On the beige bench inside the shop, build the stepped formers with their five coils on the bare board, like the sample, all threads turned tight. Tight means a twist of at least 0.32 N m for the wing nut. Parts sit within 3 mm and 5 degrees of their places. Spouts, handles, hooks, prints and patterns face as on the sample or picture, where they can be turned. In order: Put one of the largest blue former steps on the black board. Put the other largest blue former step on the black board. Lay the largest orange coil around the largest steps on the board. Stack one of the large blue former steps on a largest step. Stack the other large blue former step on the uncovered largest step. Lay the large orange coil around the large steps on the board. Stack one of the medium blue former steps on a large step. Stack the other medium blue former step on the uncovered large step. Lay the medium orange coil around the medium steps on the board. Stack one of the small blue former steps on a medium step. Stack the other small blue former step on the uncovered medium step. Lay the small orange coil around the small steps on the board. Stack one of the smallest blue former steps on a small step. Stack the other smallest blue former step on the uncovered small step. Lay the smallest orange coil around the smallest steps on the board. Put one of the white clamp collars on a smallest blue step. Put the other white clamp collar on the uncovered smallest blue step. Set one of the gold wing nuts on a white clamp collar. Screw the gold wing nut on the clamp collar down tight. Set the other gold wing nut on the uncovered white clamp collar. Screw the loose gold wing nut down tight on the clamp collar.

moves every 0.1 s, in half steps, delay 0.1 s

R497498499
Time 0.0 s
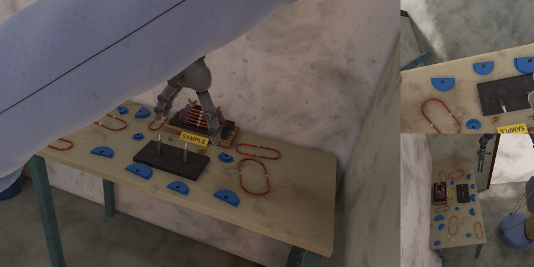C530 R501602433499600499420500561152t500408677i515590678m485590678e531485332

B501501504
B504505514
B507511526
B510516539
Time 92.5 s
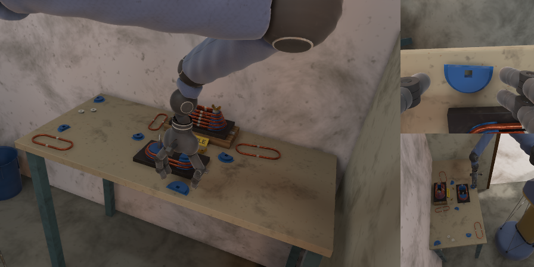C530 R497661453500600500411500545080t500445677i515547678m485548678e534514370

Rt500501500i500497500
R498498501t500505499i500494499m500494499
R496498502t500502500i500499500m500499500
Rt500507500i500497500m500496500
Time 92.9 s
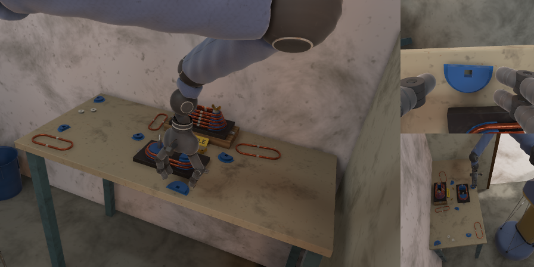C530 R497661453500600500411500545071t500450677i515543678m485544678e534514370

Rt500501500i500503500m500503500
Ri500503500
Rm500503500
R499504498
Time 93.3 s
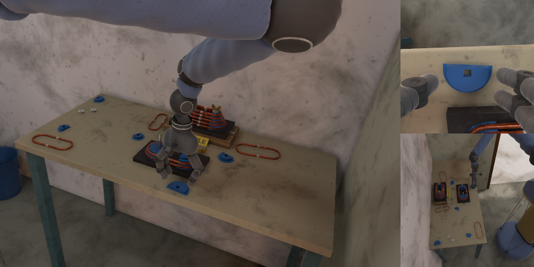C530 R497661453500600500411500545068t500454676i515544678m485545678e534514370

R499516498
R499526498500498500500
R499530498
R497528499
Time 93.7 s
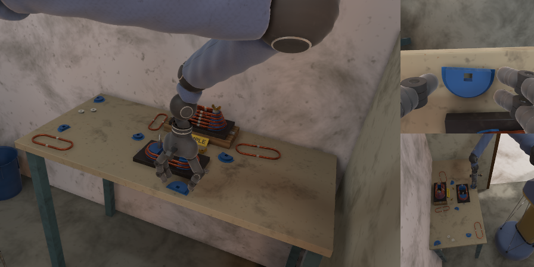C530 R497665453500600500411500545069t500453676i515545678m485545678e534515373

R496520497
R498510496
R499502498
hold
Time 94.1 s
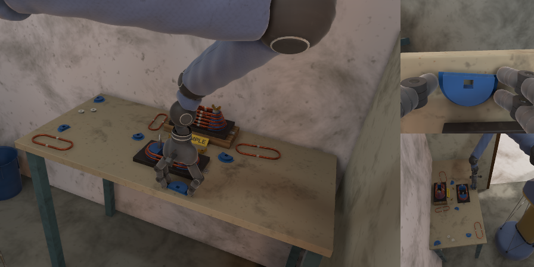C530 R497670453500600500411500545069t500453676i515545678m485545678e534516375

hold
Rt500505500i500495500m500495500
R497498499
Rt500505500
Rt500505500i500495500m500495500
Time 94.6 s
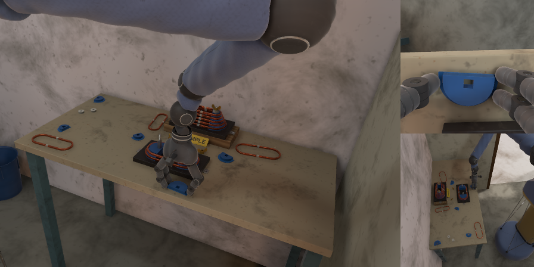C530 R497670453500600500411500545065t500455676i515543678m485544678e534516375

Rt500505500m500495500
Rt500501500i500500501m500495500
Rt500499500i500501500m500495500
Rt500505499i500496499m500497499
Rt500512498i500493499m500494499
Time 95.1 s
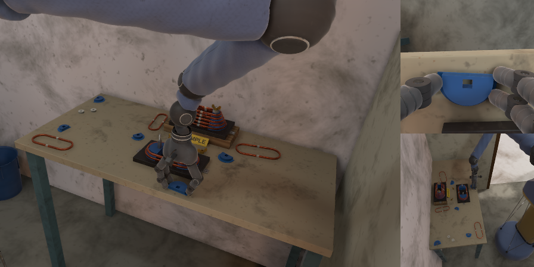C530 R497670453500600500411500545059t500458677i515540678m485538678e534516375

Rt500517496i500489498m500491498
R497490499t500515497m500490498
R497474499m500489498
R494450506499486498500i500489498
R488426515499462498500e498496479
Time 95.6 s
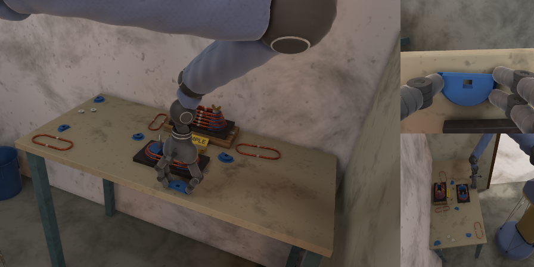C530 R497668453500600500411500545056t500460676i515540678m485538678e534516374

R478418532500442500500
R471426547500428500500
R463438563499420498500
R457450573499418498500
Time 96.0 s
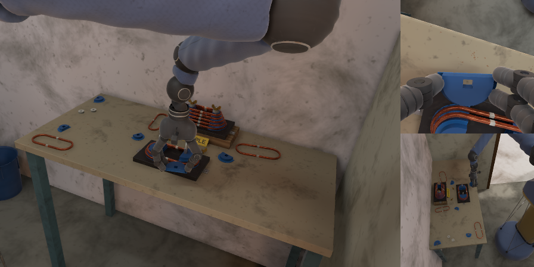C530 R494652460500600501400500506056t500460676i515540678m485538678e534515373

R454458576499418498500
R455466578499418498500e500510586
R454472579499418498500e497504592
R452474580499420498500
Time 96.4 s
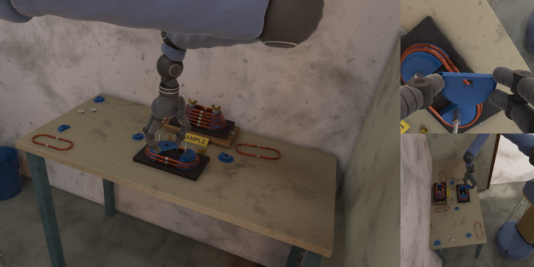C530 R484643477500600500416500446056t500460676i515540678m485538678e534518390

R455480574500428500500
R461490564500444500500
R471498547502464499500
R480506526502484499500
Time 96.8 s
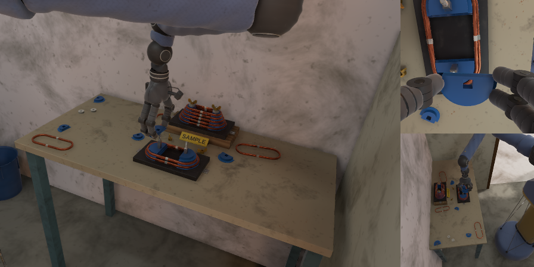C530 R476640491500600500452500412056t500460676i515540678m485538678e532519409

R489508510500496500500
hold
hold
hold
